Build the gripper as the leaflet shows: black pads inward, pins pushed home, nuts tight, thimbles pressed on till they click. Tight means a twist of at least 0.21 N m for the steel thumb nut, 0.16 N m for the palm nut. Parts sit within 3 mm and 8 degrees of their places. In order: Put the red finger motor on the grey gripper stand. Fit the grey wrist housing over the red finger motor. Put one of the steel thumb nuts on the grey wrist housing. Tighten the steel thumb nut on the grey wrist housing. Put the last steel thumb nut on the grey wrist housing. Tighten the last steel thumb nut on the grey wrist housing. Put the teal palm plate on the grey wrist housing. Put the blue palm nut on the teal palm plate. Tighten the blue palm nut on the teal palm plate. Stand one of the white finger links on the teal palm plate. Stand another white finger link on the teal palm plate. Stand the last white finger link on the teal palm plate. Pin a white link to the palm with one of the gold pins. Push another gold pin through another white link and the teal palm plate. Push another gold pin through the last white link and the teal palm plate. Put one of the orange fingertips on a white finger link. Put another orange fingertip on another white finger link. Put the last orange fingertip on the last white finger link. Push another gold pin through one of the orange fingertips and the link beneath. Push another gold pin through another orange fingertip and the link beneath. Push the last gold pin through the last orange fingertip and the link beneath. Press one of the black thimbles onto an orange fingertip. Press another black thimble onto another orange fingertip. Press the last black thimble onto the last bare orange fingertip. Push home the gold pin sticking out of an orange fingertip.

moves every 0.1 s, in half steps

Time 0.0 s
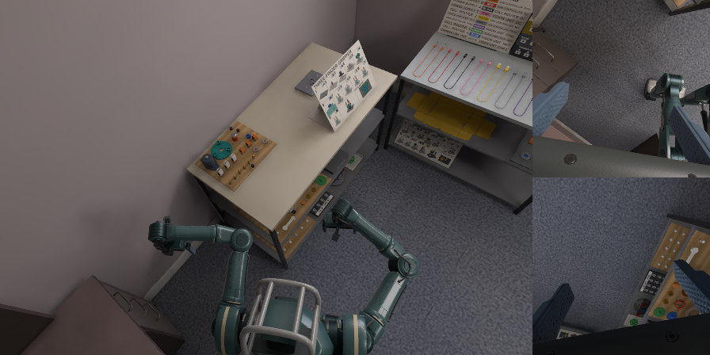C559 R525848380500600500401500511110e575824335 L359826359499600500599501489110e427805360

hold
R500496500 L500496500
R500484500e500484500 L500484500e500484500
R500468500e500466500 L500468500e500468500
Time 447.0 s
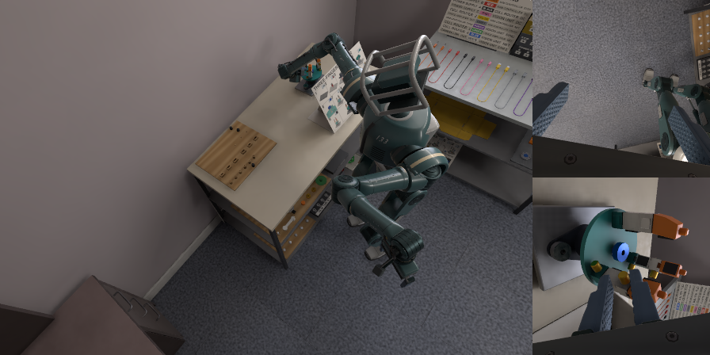C559 R502853627550562560519424562020e536779585 L557780322500600499465501594110e525759382

R441502410495510518500
R434510394493512523512
R429514388492514526500
R428516386490516527500
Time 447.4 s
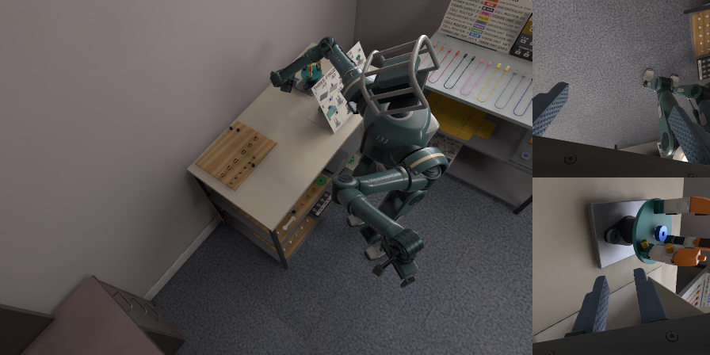C559 R490855609545570555533429563028e530781583 L557780322500600499465501594110e525759382

R428518386489516525500
R430520387489516525500
R430522387488516523500e445512472
R430522387488516523500e440508466
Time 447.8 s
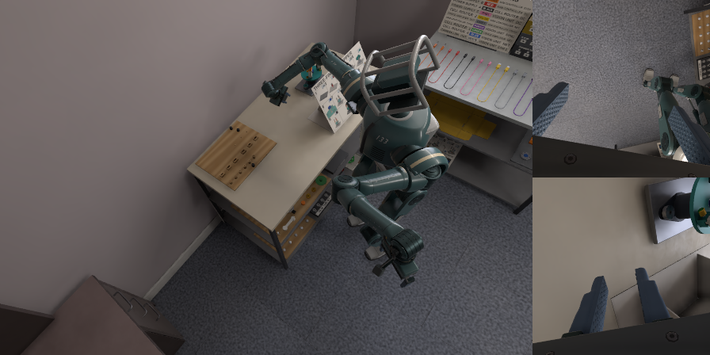C559 R473860582536583544554444562032e519784578 L557780322501600499465501594110e525759382

R430522385488516523500
R430524387488516523500
R430524387488518521500
R430524387487518519500
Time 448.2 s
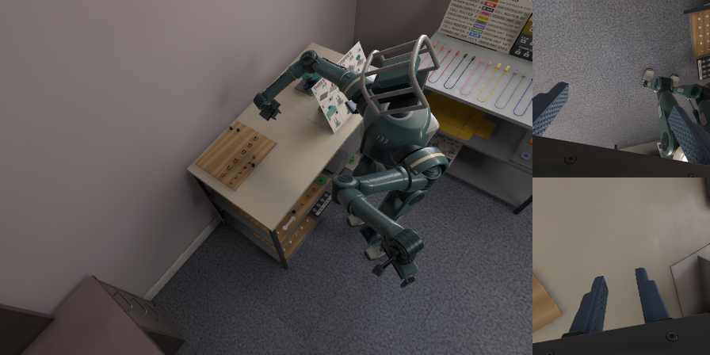C559 R458865558526591533570459558032e506787568 L557780322500600499465501594110e525759382

R430526387485518520500
R430526387485518520500e452516443
R430526387485518520500e451516437
R430528385485518520500e456520432
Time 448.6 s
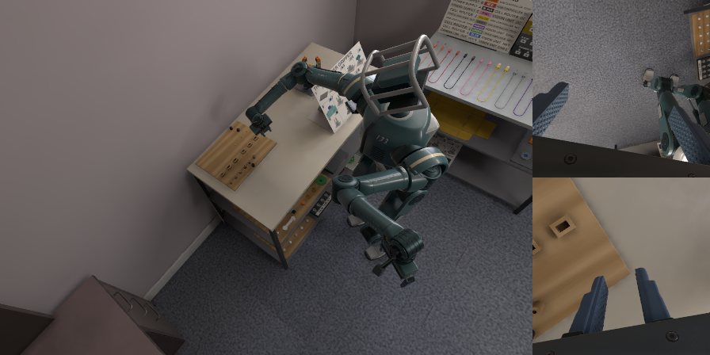C559 R443870533516597520582475551032e495791556 L557780322500600499465501594110e525759382

R430532387485520520500e460526428
R431532389484520518500e465526424
R435534396483518516500
R441538406485516516500
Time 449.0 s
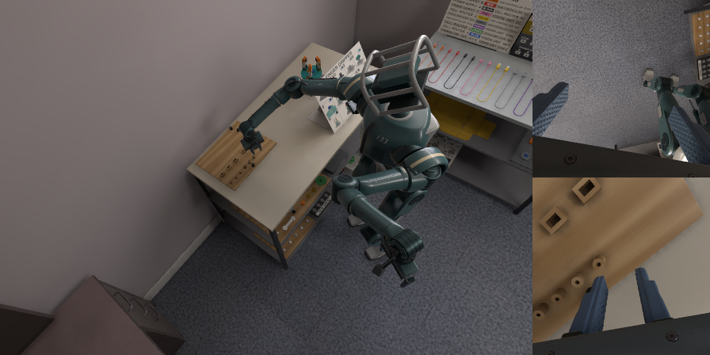C559 R428877510505600508591492540032e487797539 L557780322501600499465501594110e525759382

R457536430490510511500
R473532455496506506500
R486520480
hold
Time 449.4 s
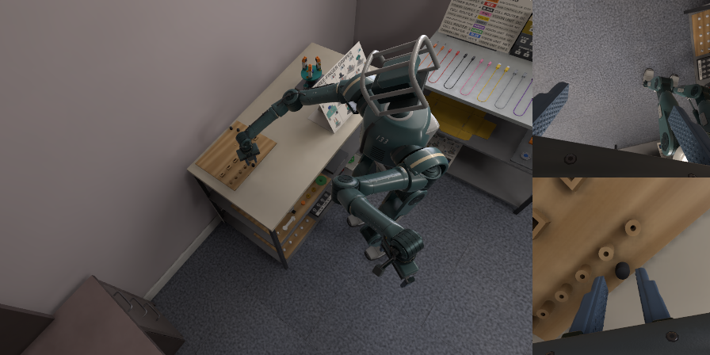C559 R421884499501600503594498535032e484802526 L557780322501600499465501594110e525759382

hold
hold
hold
hold
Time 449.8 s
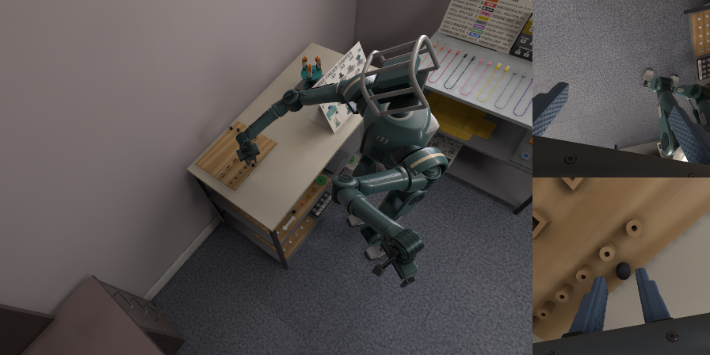C559 R421884499500600503594498535032e485802526 L557780322500600499465501594110e525759382

R501516502496500500500
R503530503
R503532503496500500500
R502522499
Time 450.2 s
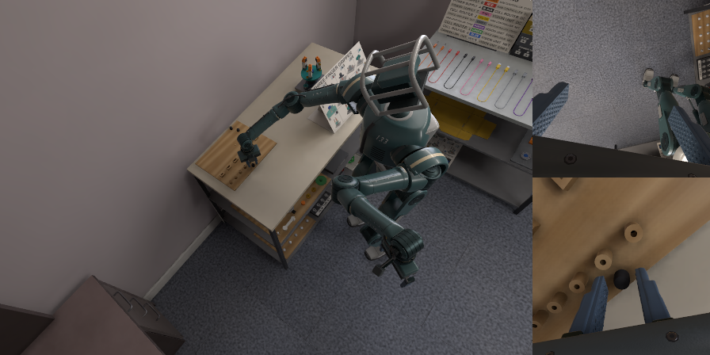C559 R422889500501600500594499535032e485805526 L557780322500600499465501594110e525759382

R502512499
R500504500
hold
R499500498500500500478
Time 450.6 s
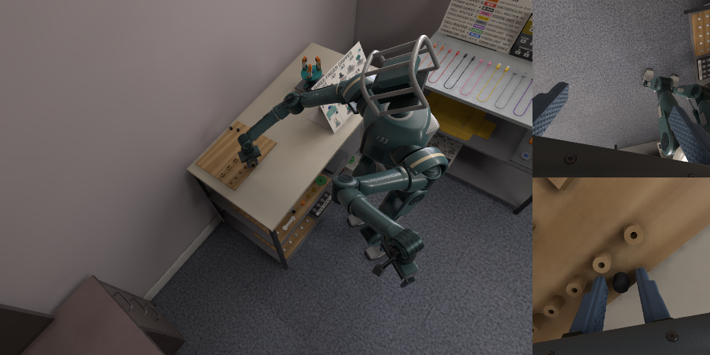C559 R422890499500600500594500535032e485806525 L557780322500600499465501594110e525759382

hold
R500500500
hold
hold
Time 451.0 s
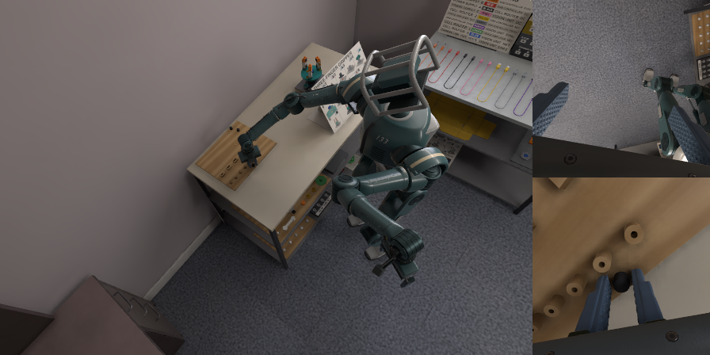C559 R422890499500600500594500535019e485806525 L557780322500600499465501594110e525759382

hold
hold
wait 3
R503478507
R511456519
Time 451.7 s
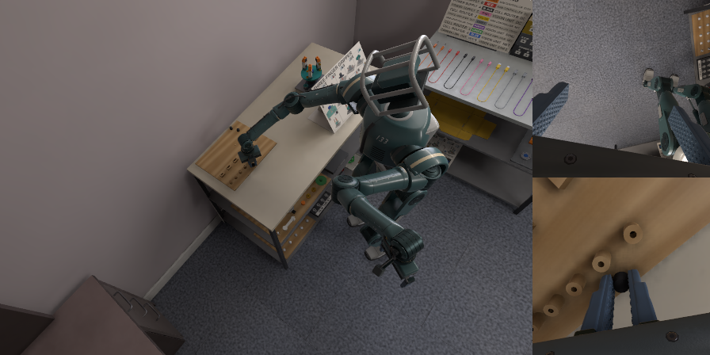C559 R422889500500600500594499535017e486805527 L557780322501600499465501594110e525759382

R529438544
R547436569e529450610
R559434590
R567440597
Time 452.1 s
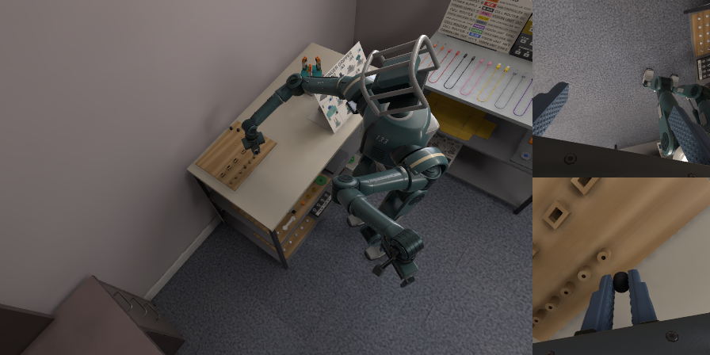C559 R429877510500600500594500535017e491795549 L557780322500600499465501594110e525759382

R570446600
R569450603
R570452604
R571454606
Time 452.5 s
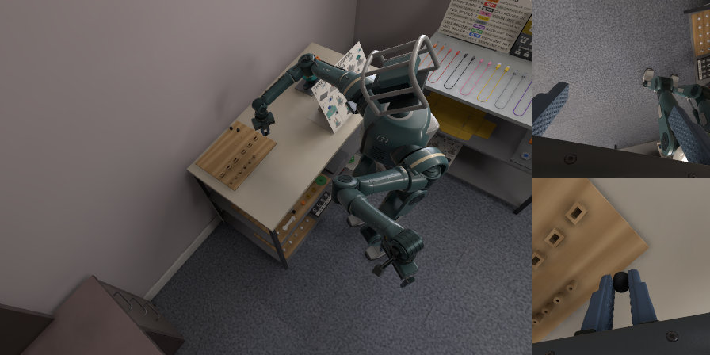C559 R446864534500600500594500535017e508788570 L557780322500600499465501594110e525759382

R570456604
R571458606
R573460605
R573462605
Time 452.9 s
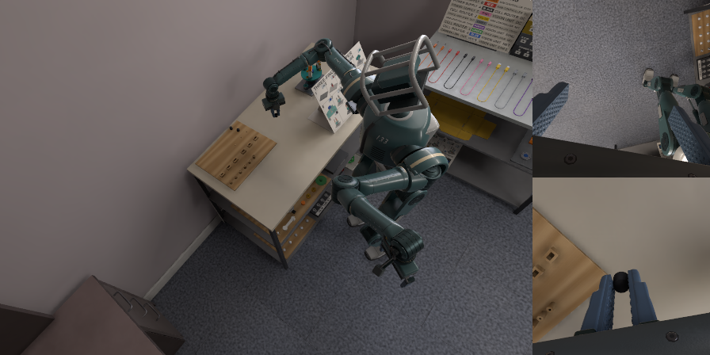C559 R459856554500600500594500535017e528781582 L557780322500600499465501594110e525759382

R571464606e596476531
R571466606
R571466606
R572468608
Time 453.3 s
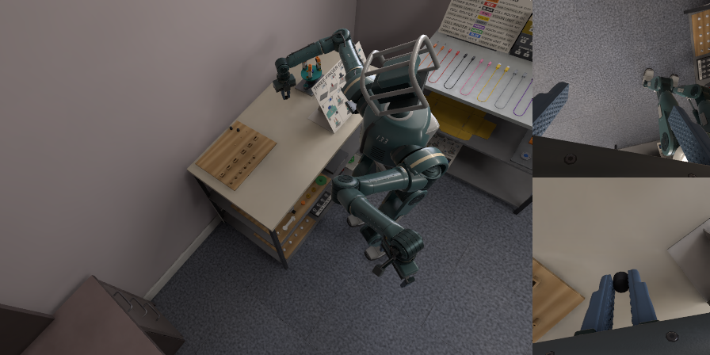C559 R475848576501600499594500535017e548775587 L557780322500600499465501594110e525759382

R572470608502502499500
R572470608e568492500
R572472608
R573474607
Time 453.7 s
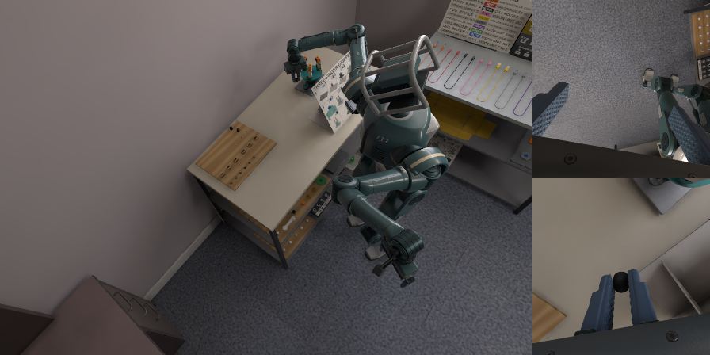C559 R492840601501600500594499534017e564773587 L557780322500600499465501594110e525759382

R574476609
R574478609
R572484610
R572490608
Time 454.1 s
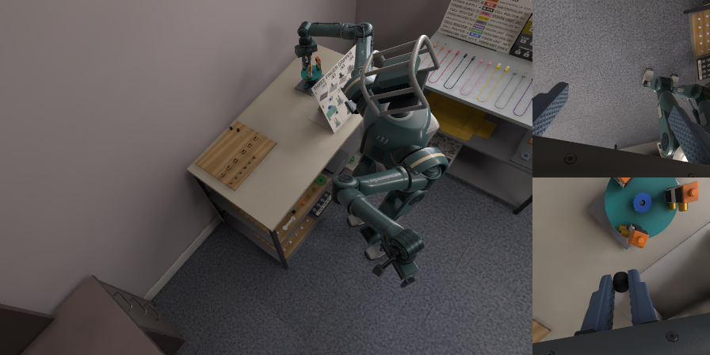C559 R508836625501600499594500534017e571772586 L557780322500600499465501594110e525759382

R569498603
R562508592
R542520567
R522526538
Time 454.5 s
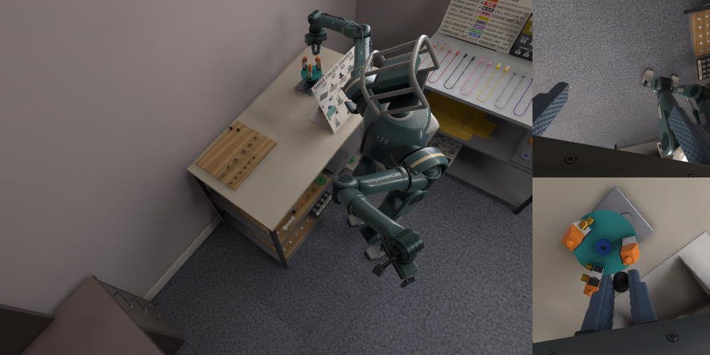C559 R521837643501600499594500534017e568774587 L557780322500600499465501594110e525759382

R508518516
hold
hold
hold
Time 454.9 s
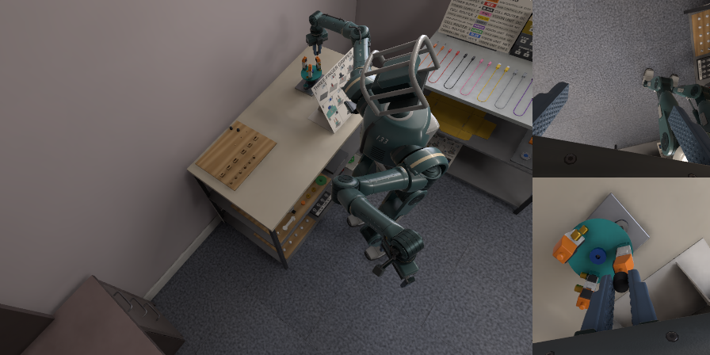C559 R522839645501600500594499534017e567775587 L557780322500600499465501594110e525759382

R500504500
R500508500
R499512498
R499512498
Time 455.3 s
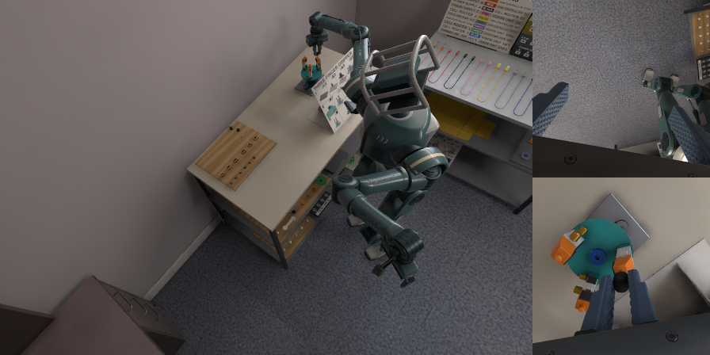C559 R522841645501600500594499534017e567776587 L557780322500600499465501594110e525759382

R499512498
R499510498
R500512500
R500512500
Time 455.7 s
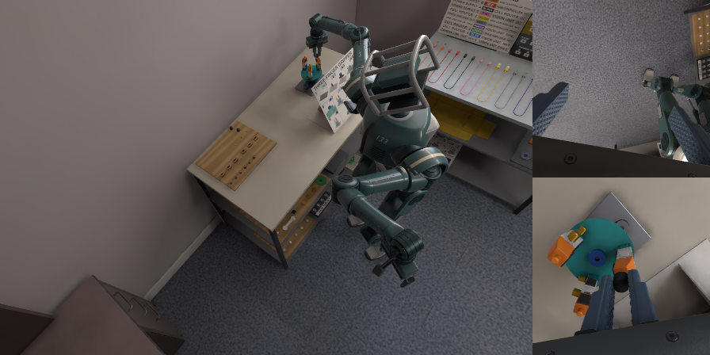C559 R522843645501600500594499534017e567777587 L557780322500600499465501594110e525759382

R500512500
R500510500
R500506500
hold
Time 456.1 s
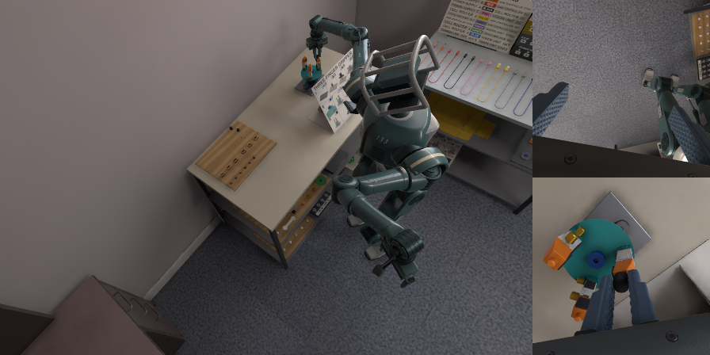C559 R522845645501600500594499534017e567777587 L557780322500600499465501594110e525759382

L500500500
hold
R500500500
hold
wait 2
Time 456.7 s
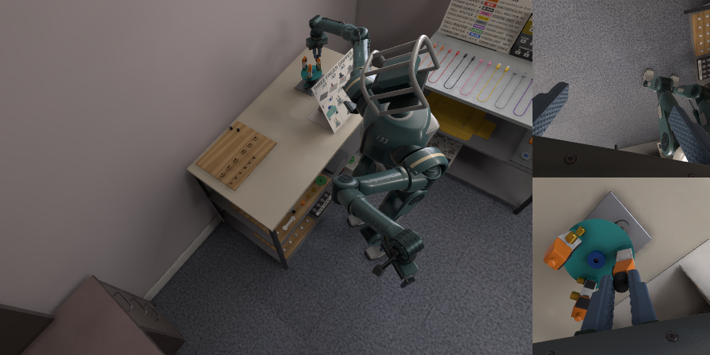C559 R522845645501600500594499534017e567777587 L557780322500600499465501594110e525759382

R500502500500500500515
R500502500500500500509
hold
hold
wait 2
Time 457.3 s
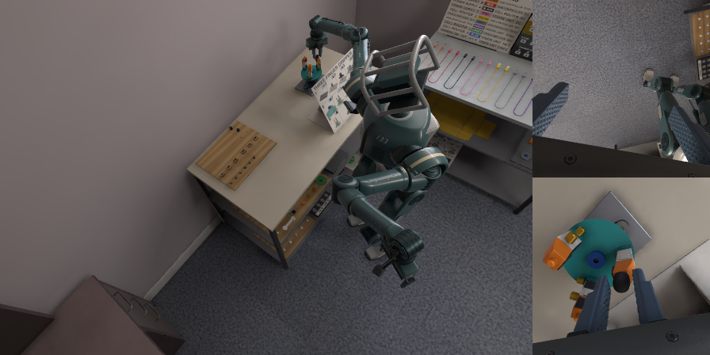C559 R522845645501600500594499534026e567777587 L557780321500600499465501594110e525759382

R501486502
R501472502
R500458500
R500448500
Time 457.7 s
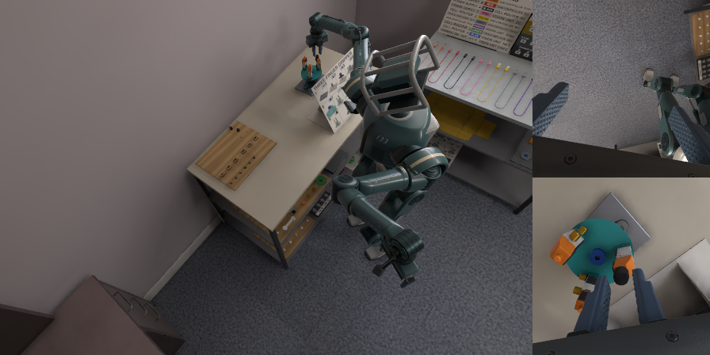C559 R522840645501600500594499534026e567775587 L557780322500600499465501594110e525759382

R500450500
R500460500
R500478500
hold
